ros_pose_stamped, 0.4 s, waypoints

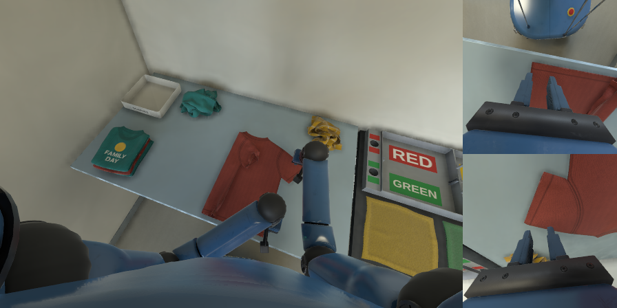R 562 -239 79, 36 -9 -93, 24 97 0, 30. L 285 -81 78, 0 0 -100, 25 97 0, 30. Base. Head 6 58. Camera 99 7 848, 53 6 -85, 10 -99 0
right_pose: {position: {x: 0.5619, y: -0.2385, z: 0.0790}, orientation: {x: 0.118, y: 0.974, z: -0.024, w: 0.190}}
right_gripper: {position: 0.0298}
left_pose: {position: {x: 0.2850, y: -0.0814, z: 0.0778}, orientation: {x: 0.125, y: 0.992, z: -0.002, w: 0.001}}
left_gripper: {position: 0.0298}
base: {forward: 0.0000, left: 0.0000, turn_left: 0.000}
head: {pan: 0.104, tilt: 1.013}

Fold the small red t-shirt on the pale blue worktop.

right_pose: {position: {x: 0.5660, y: -0.2480, z: 0.0398}, orientation: {x: 0.118, y: 0.974, z: -0.024, w: 0.190}}
left_pose: {position: {x: 0.2833, y: -0.0864, z: 0.0358}, orientation: {x: 0.125, y: 0.992, z: -0.002, w: 0.001}}
